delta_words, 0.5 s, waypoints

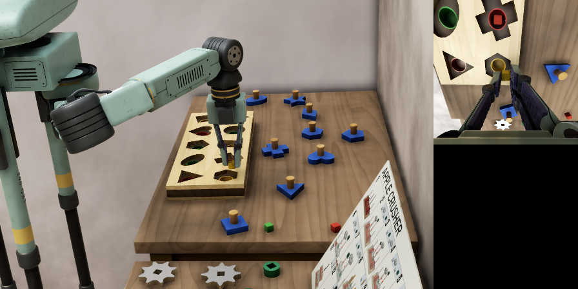R -19 662 1406, 1 100 -1, 100 -1 -8, 16. Base. Camera 751, -3 41 91, 100 8 0

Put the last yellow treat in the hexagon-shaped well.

R left 17 down 14 away 6 tipaway 1 cw 1 tipleft 1 close 3 B500500500
